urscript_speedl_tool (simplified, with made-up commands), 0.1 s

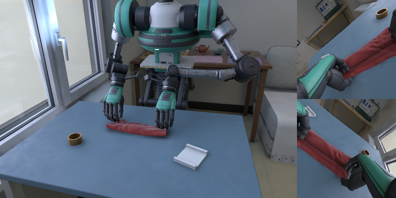R -147 454 881, 5 100 0, -30 1 -95, 25, tips 15 27 124, 21 67 125, 4 68 125, -12 68 121, -28 70 109. L 42 455 811, -2 100 2, 29 -1 96, 21, tips 16 -30 124, 21 -65 125, 4 -66 125, -12 -63 122, -28 -65 109. Base. Camera 478, -1 39 92, 100 3 0

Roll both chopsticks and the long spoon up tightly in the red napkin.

right: speedl(in_tool([0.000, 0.000, 0.000, 0.00, 0.00, 0.00]), a=5)
right: rq_move(196)
right: set_thumb([-0.011, -0.073, 0.014])
right: set_index([0.010, 0.028, 0.004])
right: set_middle([0.000, 0.000, 0.000])
right: set_ring([0.000, 0.000, 0.000])
right: set_little([0.000, 0.000, 0.000])
left: speedl(in_tool([0.000, 0.000, 0.000, 0.00, 0.00, 0.00]), a=5)
left: rq_move(193)
left: set_thumb([0.000, 0.000, 0.000])
left: set_index([0.000, 0.000, 0.000])
left: set_middle([0.000, 0.000, 0.000])
left: set_ring([0.000, -0.025, 0.000])
left: set_little([0.001, -0.025, 0.000])
set_base([0.000, 0.000, 0.00])
